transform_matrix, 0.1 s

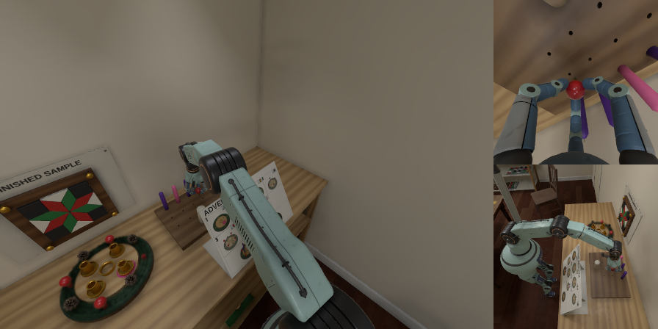R 687 -163 108, 12 -5 -99, 93 35 9, 27, tips 0 -21 146, 18 10 146, -19 11 146. Base. Camera 30 148 782, 56 -57 -60, -71 -70 0
matrix: -0.347 0.930 0.117 0.687 0.934 0.355 -0.050 -0.163 -0.088 0.092 -0.992 0.108; gripper: 0.027; thumb: 0.000 -0.021 0.146; index: 0.018 0.010 0.146; middle: -0.019 0.011 0.146
base: 0.000 0.000 0.000

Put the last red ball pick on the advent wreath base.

matrix: -0.487 0.866 0.117 0.671 0.869 0.493 -0.031 -0.108 -0.085 0.086 -0.993 0.129; gripper: 0.012; thumb: 0.000 -0.012 0.143; index: 0.006 0.003 0.140; middle: -0.007 0.004 0.141
